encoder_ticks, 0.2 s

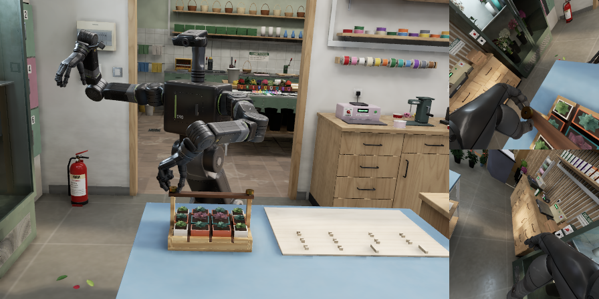R joints 72 80 -15 109 -91 112 -157, 327 -439 445, 0 0 -100, 100 0 0, 96, tips 15 -12 123, 21 106 124, 4 106 125, -13 107 122, -28 104 102. L joints 83 39 -77 53 115 -83 -74, 567 264 179, -1 1 -100, -7 100 1, 26, tips 16 -26 125, 24 -67 125, 7 -68 125, -10 -42 56, -22 -42 51. Torso joints 361. Base. Camera 1631 990 657, -86 -44 -26, -46 88 5
2869,2958,1882,3291,1009,3323,265,96,15,-12,123,21,106,124,4,106,125,-13,107,122,-28,104,102,2990,2497,1177,2655,3359,1103,1202,26,16,-26,125,24,-67,125,7,-68,125,-10,-42,56,-22,-42,51,361,0,0,2048

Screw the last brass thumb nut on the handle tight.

2864,2961,1883,3291,1009,3318,264,96,15,-12,123,21,106,124,4,106,125,-13,107,122,-28,104,102,2980,2605,1151,2865,3275,1312,1552,38,16,-20,125,24,-74,125,7,-73,125,-10,-40,62,-22,-42,54,361,0,0,2048
